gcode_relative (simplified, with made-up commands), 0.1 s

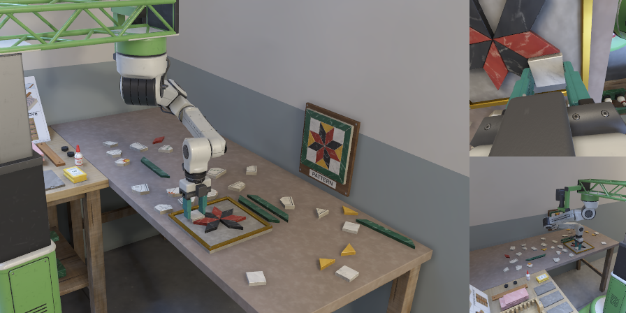R 476 -73 39, 0 0 -100, -99 12 0, 48. Base. Camera -487 -1238 897, 64 66 -40, 73 -68 5

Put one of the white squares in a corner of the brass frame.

G91 G1 X0.0 Y0.5 Z-0.4 A0.0 B0.0 C0.0 S38.1
